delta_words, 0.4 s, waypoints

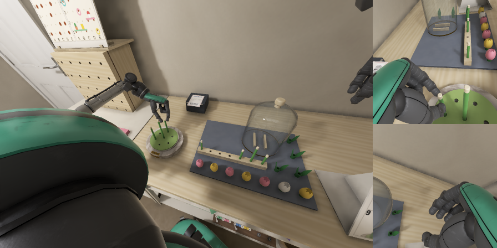R 376 184 253, 0 100 0, 67 0 75, 30, tips 15 24 125, 21 69 126, 4 70 125, -12 70 122, -28 72 109. L -143 383 438, 13 89 -45, -99 7 -14, 5, tips 15 -32 124, 16 -60 126, 6 -44 64, -10 -42 58, -22 -41 53. Base. Head 42 38. Camera 501, -7 69 72, 100 10 0

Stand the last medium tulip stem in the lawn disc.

R right 0 close 1t500500500i500500500m500499500r500500500l500500500 L left 8 up 35 away 17 open 1t500500500i500499500m500501505r500502508l501502506 B500500500
